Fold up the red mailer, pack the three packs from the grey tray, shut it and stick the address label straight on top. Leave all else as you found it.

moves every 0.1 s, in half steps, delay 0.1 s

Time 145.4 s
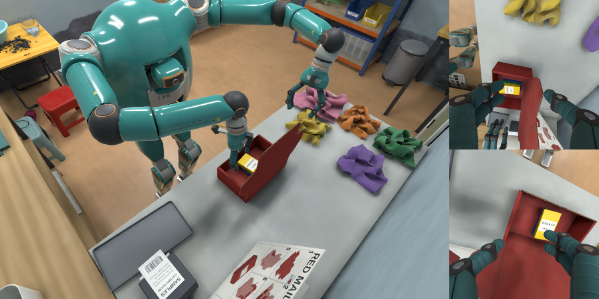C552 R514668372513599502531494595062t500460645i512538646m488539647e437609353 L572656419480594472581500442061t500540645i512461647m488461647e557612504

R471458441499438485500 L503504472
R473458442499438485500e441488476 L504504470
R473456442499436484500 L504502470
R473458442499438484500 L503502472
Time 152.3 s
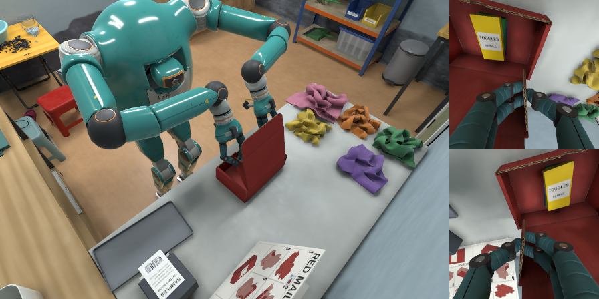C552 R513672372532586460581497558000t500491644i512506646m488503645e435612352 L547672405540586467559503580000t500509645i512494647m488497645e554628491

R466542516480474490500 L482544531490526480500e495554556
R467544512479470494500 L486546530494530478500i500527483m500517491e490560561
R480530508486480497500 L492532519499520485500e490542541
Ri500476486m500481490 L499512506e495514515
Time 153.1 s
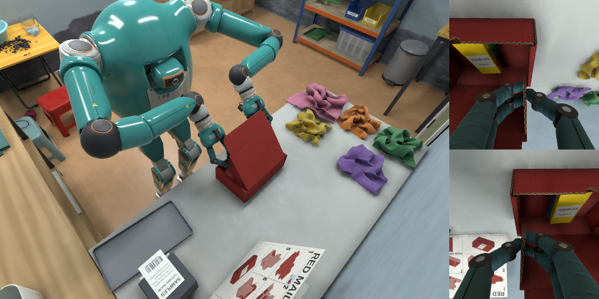C552 R506680376549574453568501573000t500491644i512506646m488503645e430618350 L543680412547573450574498567000t500508645i512494647m488496645e552642505

hold
Ri500475485 Li500528482
hold
L500500500500500500500
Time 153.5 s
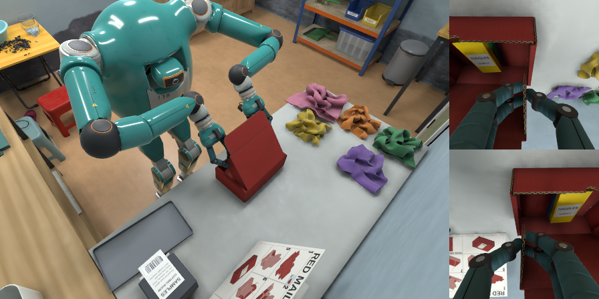C552 R506680376549574453568501573000t500491644i512506646m488503645e430617350 L543680412547572450574499567000t500508645i512494647m488496645e552642505

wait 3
Lt500473483i500527484m500516492
Lt500486493i500514493m500508497
Lt500501500i500499500m500501500
Lt500502500i500498500m500499500
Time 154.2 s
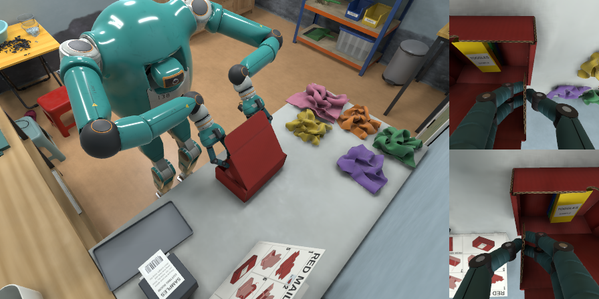C552 R506680376549573453568501573000t500491644i512506646m488503645e430617350 L543680412548572449574499568000t500509645i512494647m488495646e552642506

Lt500502500i500497500m500497500
Lt500502500i500496500m500496500
Ri500474484m500482491 Lt500508500i500489500m500490501
Lt500518500i500482500m500482501
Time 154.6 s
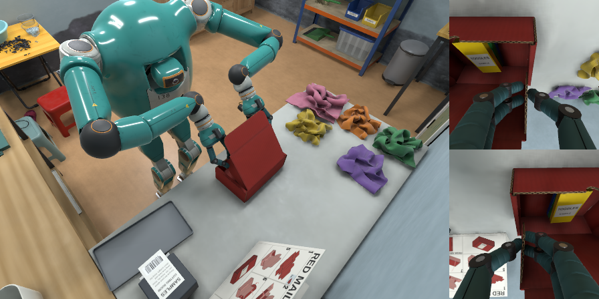C552 R506680376549574453568501573000t500491644i512506646m488503645e430617350 L543680412547572450574499567005t500514646i512490647m488492646e552642506

Lt500529498i500477499m500475500
Lt500527499i500474499m500472500
Lt500522500i500475500m500474500
Lt500511501i500483500
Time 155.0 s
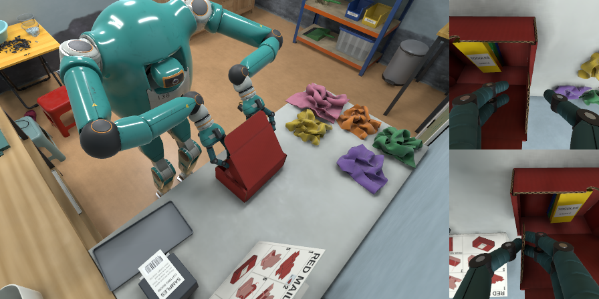C552 R506680376549574453568501573000t500491644i512506646m488503645e430617350 L543680412547572450574499567061t500543645i512464647m488464647e552642505

hold
Lt500501500m500496500
hold
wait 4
L490494510502502500500e497508504
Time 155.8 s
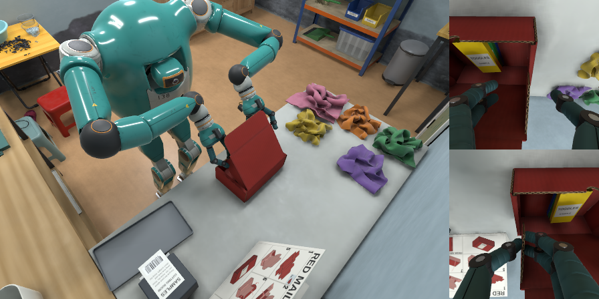C552 R506680376549574453568501573000t500491644i512506646m488503645e430617350 L543680412547572450574499567082t500550646i512451647m488451647e552642506

L475484526498502498500e489530512
Rt500527483i500473483m500483492 L475478536494500499500e486538530
L490478541493500507500e487528546
L514484543495500524500e494500572
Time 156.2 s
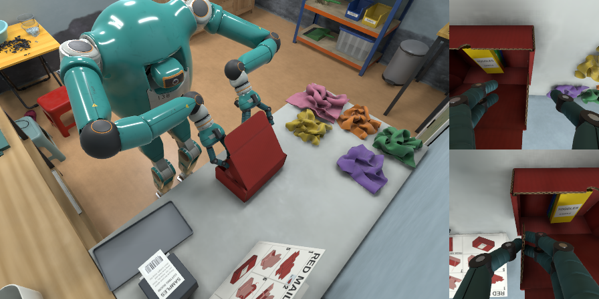C552 R506680376549574453568501573000t500491644i512506646m488503645e430617350 L539677416547571448574499567082t500550646i512451647m488451647e551647509

L538496546498500540500e500470594
L552498545499500549500
L552500545500502551500
L539498530499502555500
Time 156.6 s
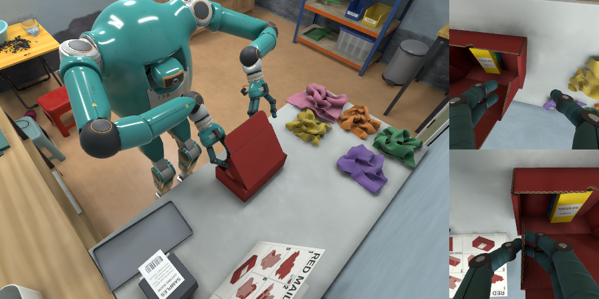C552 R506680376549573453568501573000t500491644i512506646m488504645e430617350 L545675426527580447572520567082t500550646i512451647m488451647e550643527

L519500506499502559500
L509504487498502561500
L505506483498502563500
L505506485498502563500
